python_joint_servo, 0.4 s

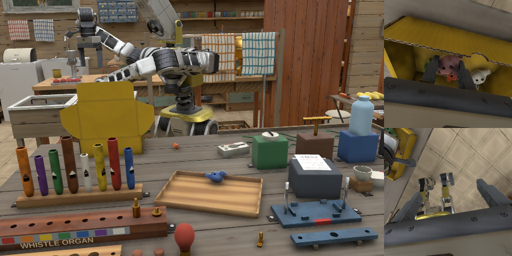R joints 145 50 -113 111 -52 98 -123, 345 -209 315, 0 0 -100, 0 -100 0, 110. L joints 98 3 -113 83 -92 77 -58, 469 -1 47, 19 18 -97, -67 74 0, 35. Torso joints 377. Base. Camera 1270 1005 469, -77 -56 -30, -58 81 -2
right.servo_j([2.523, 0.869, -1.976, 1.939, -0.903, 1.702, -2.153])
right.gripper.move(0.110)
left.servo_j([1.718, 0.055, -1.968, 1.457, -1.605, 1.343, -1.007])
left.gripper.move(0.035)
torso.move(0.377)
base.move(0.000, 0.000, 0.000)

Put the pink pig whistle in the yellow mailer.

left.servo_j([1.677, 0.043, -1.993, 1.436, -1.635, 1.314, -0.990])
left.gripper.move(0.047)
